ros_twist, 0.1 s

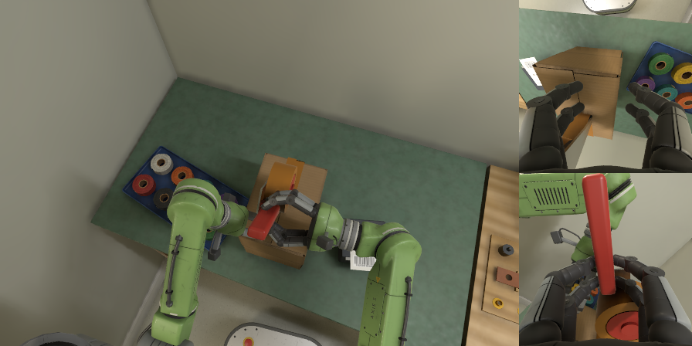R 416 62 1222, 7 100 0, 79 -6 61, 15, tips 18 -16 146, 18 16 146, -18 19 146, -18 -13 146. L 416 127 1091, 20 -21 -96, 8 98 -19, 65, tips 18 41 147, 18 -41 146, -18 -41 147, -18 41 147. Base. Camera 196 -19 1901, 40 16 -90, 23 -97 -6

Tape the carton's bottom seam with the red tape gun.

right_twist: {linear: {x: -0.079, y: 0.010, z: -0.013}, angular: {x: -0.01, y: -0.11, z: 0.00}}
right_gripper: {position: 0.000}
right_thumb: {thumb_x: 0.000, thumb_y: 0.000, thumb_z: 0.000}
right_index: {index_x: 0.000, index_y: 0.000, index_z: 0.000}
right_middle: {middle_x: 0.000, middle_y: 0.000, middle_z: 0.000}
right_ring: {ring_x: 0.000, ring_y: 0.000, ring_z: 0.000}
left_twist: {linear: {x: 0.110, y: 0.061, z: -0.089}, angular: {x: -0.16, y: 0.31, z: -0.03}}
left_gripper: {position: 0.066}
left_thumb: {thumb_x: 0.000, thumb_y: 0.000, thumb_z: 0.000}
left_index: {index_x: 0.000, index_y: 0.000, index_z: 0.000}
left_middle: {middle_x: 0.000, middle_y: 0.000, middle_z: 0.000}
left_ring: {ring_x: 0.000, ring_y: 0.000, ring_z: 0.000}
cmd_vel: {linear: {x: 0.000, y: 0.000}, angular: {z: 0.00}}
